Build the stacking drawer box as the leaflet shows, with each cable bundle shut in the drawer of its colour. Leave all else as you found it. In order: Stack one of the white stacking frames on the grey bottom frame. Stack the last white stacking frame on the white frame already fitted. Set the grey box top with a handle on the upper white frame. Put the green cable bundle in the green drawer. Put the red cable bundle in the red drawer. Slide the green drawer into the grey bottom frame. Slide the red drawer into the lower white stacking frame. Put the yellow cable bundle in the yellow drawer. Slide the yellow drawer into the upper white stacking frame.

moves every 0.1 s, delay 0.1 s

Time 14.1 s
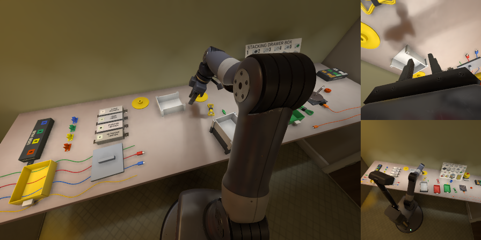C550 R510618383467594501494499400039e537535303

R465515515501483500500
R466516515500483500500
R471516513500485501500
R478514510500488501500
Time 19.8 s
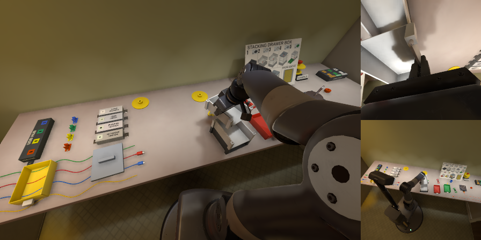C550 R541610351482594529415500447004e540524257

R512507491500508499500
R507505495500505500500
hold
R501500499
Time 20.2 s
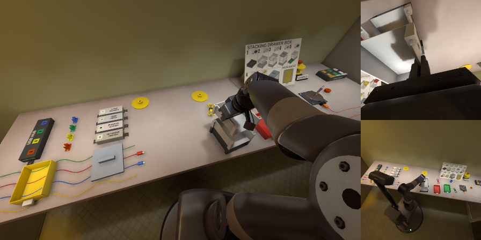C550 R546613347486594531409500459004e539524254

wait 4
R500500501
hold
hold
hold
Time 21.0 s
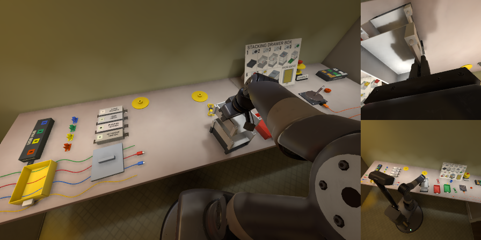C550 R546613347486594531409500459004e539524254

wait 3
R502505496500500499500
R504509492
R505511491
R504510493
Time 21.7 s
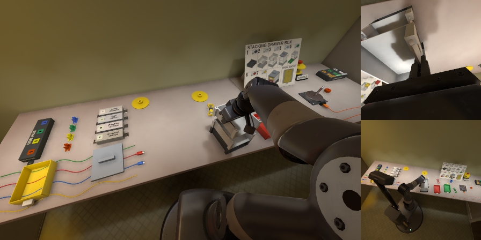C550 R547616345487594531409500459004e539524253

R502509495
R501507497
R501505499
R501504500
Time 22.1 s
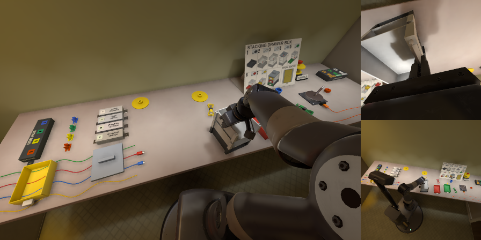C550 R548620343487594531409500459004e539524253

R501505500
R501506500
R500507499
R500507500500500499500
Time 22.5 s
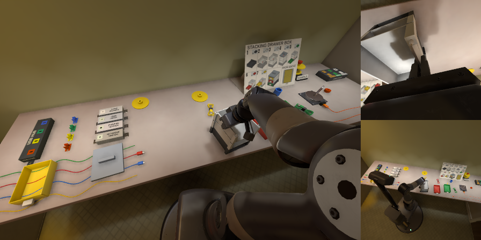C550 R548622344486594532409500459004e539524255

R500506500
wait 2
R500502500
R500501500499500500514
R500500500
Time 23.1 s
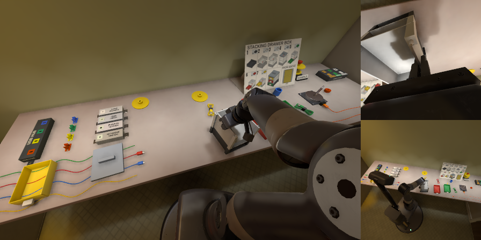C550 R548622344487594532409501459004e539524255

hold
hold
hold
hold
R500487500500500500532
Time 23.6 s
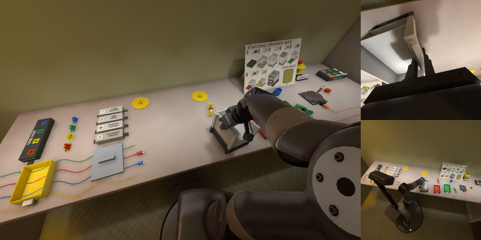C550 R548622344487594531409501459018e539524255

R498473499500499500500
R486464497500496500500
R472465494500491500500
R459476492500487500500
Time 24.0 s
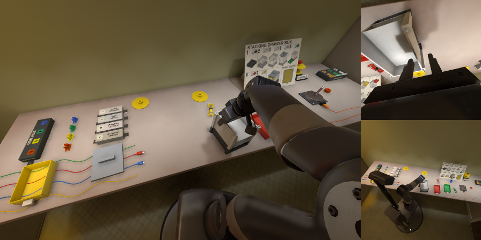C550 R544611343486594531410501455043e538524249

R450492490500485500500
R446503489500483501500
R444509489500482501500
R445512489500482501500
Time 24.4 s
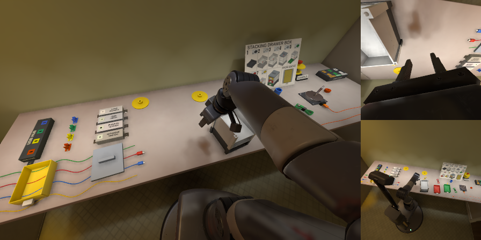C550 R522608339479594527423501436050e541525243

R445513489500483501500
R445513489500483501500
R445513488499483501500
R445513489499483501500
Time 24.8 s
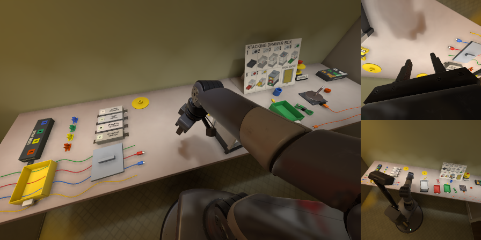C550 R499613334473594521442501419050e543525249

R445513489500483501500
R446513488500482501500
R446512488500482501500
R446512489500483501500
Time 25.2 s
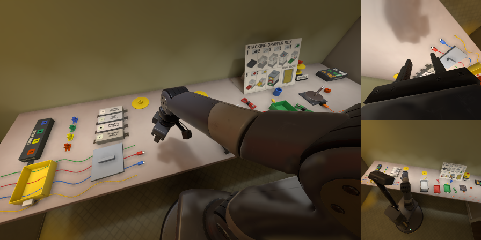C550 R475618329469594513464501407050e539524260

R446513489500483501500
R445513488499483501500
R447512488499483501500
R447512489500483501500
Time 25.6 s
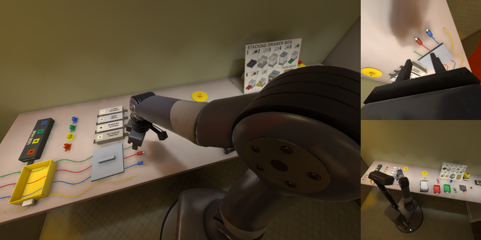C550 R452623324467594504489500401050e527526271

R447513489500483501500
R446513488500483501500
R448513488500483501500
R455511490500485501500
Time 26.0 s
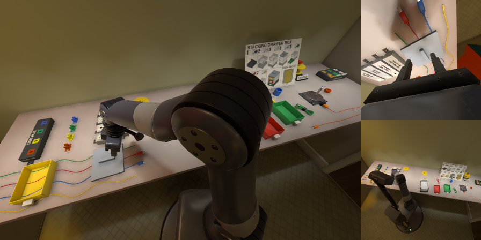C550 R429628319466594496514500401050e512531279

R464508492500488500500
R476505495500492500500
R487503497500496501500
R496501499
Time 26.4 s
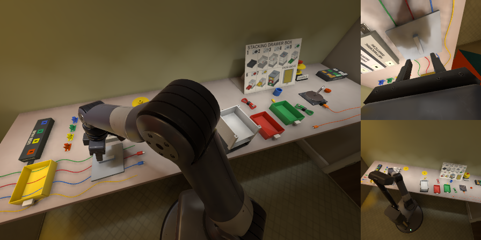C550 R415632316468594490529500404050e499537283

hold
hold
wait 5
R503509500500499500480
R504519500499498500500
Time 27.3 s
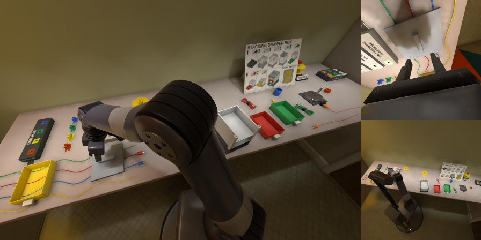C550 R415632316467594490530500404050e498538284

R504525500
R503524500
R502522500
R501518500
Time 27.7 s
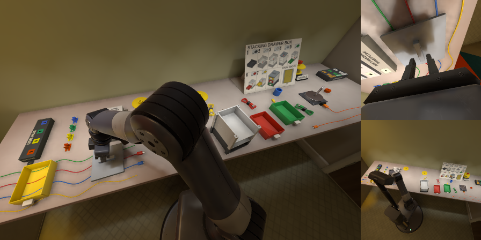C550 R416642316467594489531499405030e495541286

R501511500
hold
hold
R501499500500500500469
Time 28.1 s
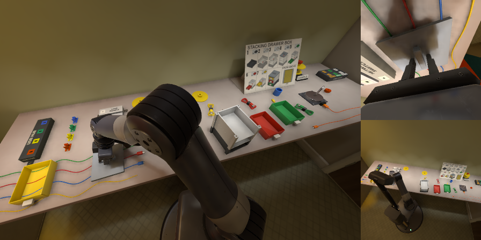C550 R416647316467594489531499405030e494542287

hold
hold
hold
hold
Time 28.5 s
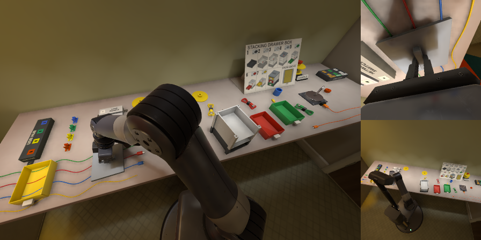C550 R416647316467594489531499405015e494542287

hold
R501490499
R501479500
R500469500
R500466500
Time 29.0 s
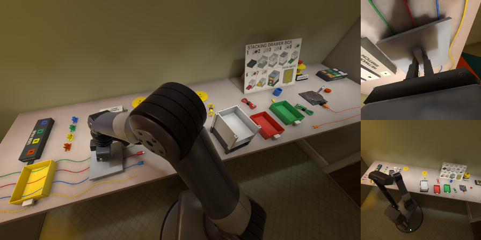C550 R416641316467594489531499405015e495541286

R501470499
R501479499
R501489500
hold
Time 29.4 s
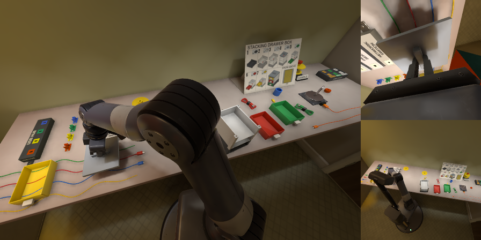C550 R416630316467594489531499405015e499538284

hold
hold
B501496500
B505487500
R502498500 B511473500
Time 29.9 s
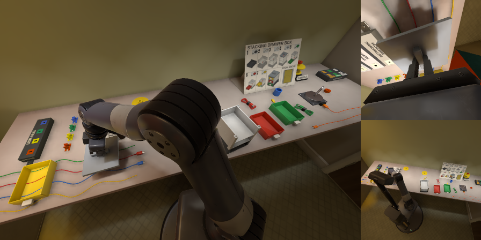C550 R416630316468594489531499405015e499537284

B516460500
B520451500
R501499500 B522446500
B522445499
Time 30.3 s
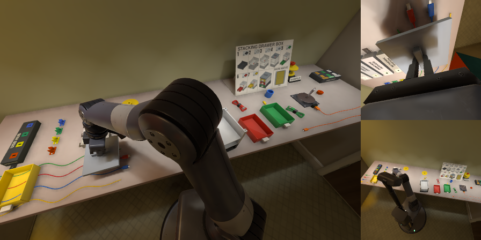C550 R416630316467594489531499405015e497537283

B520449499
B517458500
B512469500
B507482500
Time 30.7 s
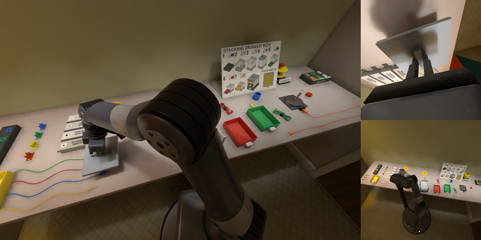C550 R415630316467594489531499405015e497537283

hold
hold
hold
hold
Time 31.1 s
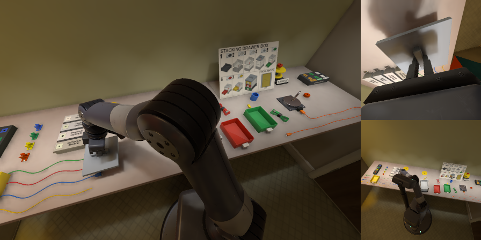C550 R416630316468594489531499405015e500537284

hold
R512493502
R524487504500499500500
R536481506
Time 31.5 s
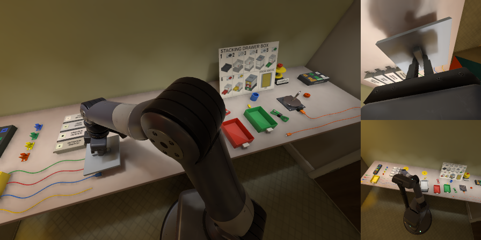C550 R419628317467594489531499405015e501537283

R543478507500499500500
R547476508500499500500
R549477508500498499500
R548478508500498499500
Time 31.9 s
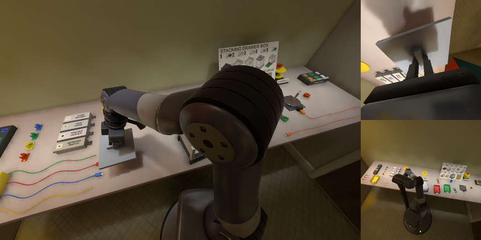C550 R437619320467594488533500406015e514530279

R548478508
R549478509500499500500
R549479509500498500500
R549481509
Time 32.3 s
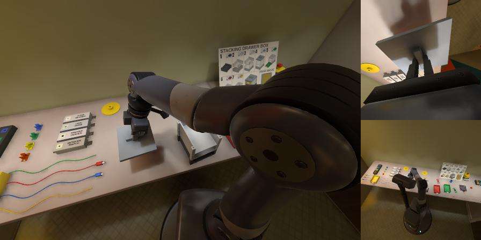C550 R458610324467594487535500406015e527526273

R549482508500498499500
R551482509
R551483509501498499500
R552486509
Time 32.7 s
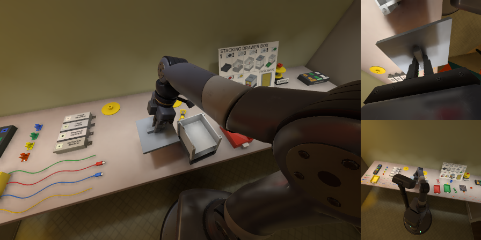C550 R479602327468594487537500407015e536524265

R552489509500498500500
R552493509
R552496510500498499500
R545501508
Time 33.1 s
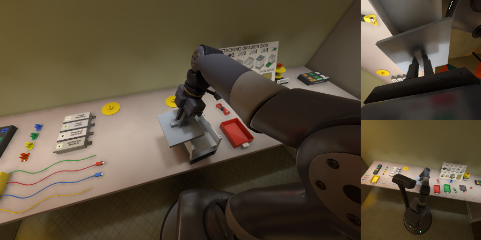C550 R501599331468594486540500408015e540524260

R536505507
R524506505
R512504502500499500500
R505502501
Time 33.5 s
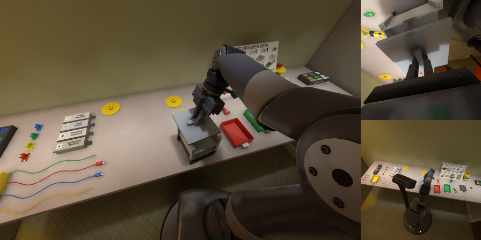C550 R513600333468594486541500409015e540524260

hold
hold
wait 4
R504503500
R508508501
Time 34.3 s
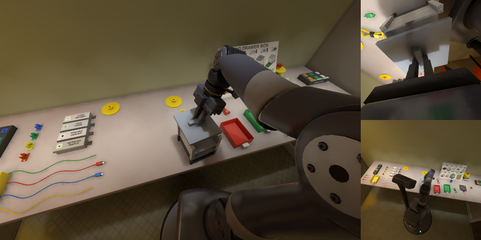C550 R514601334468594486541500409015e540524261

R509510502
R508509501499500499500
R505507501
R502505500
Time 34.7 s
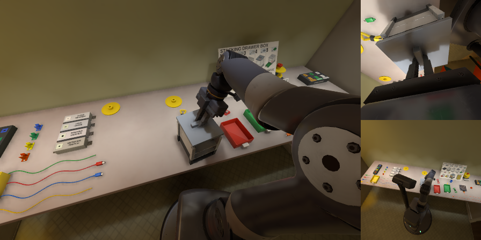C550 R517605334469594485541499409015e540524263

R501505500
R501504500
R501505500
R501505499
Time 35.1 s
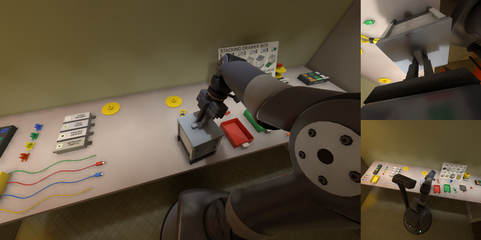C550 R518607335469594485541499409015e540524264

R500506499
R501507499
R501506499
hold
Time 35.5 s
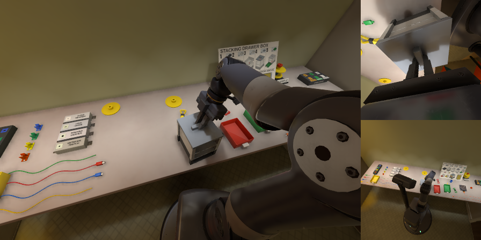C550 R518609335469594485541500409015e540524265

hold
hold
R501507499
R501512499
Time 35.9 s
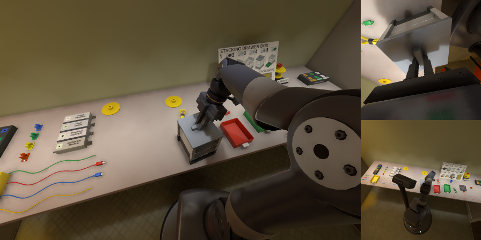C550 R518610335469594485541500409015e540524265

R501513499
R501512499
R501507499
R500501499500500500514
R500500499
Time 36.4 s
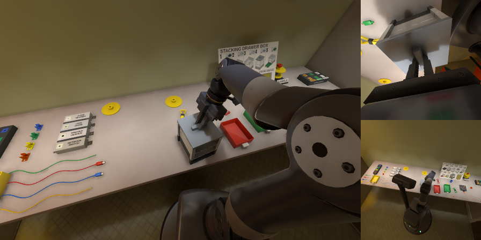C550 R518610335469594485541500409015e540524265

hold
hold
hold
hold
R502487500500501500531
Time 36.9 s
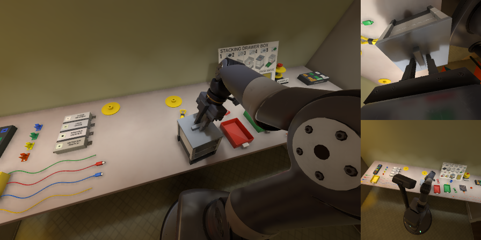C550 R517610334469594485541500409029e540524265

R507475502500502499500
R522474508501506499500
R538483515501511499500
R547495519500514498500
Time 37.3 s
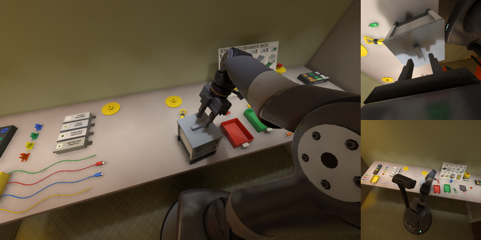C550 R522602336469594487537500407047e540524263

R551505519500515497500
R552510520500515497500
R552511520501515497500
R553512520501516497500
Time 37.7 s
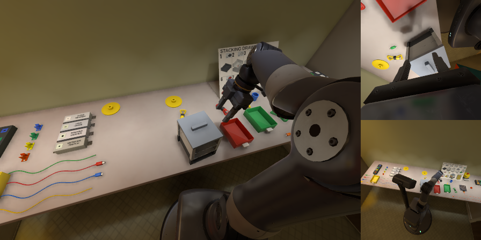C550 R543602344470595494516499401060e542524269

R552512519500516497500
R552513519500515497500
R553513520500515497500
R553513520500516497500
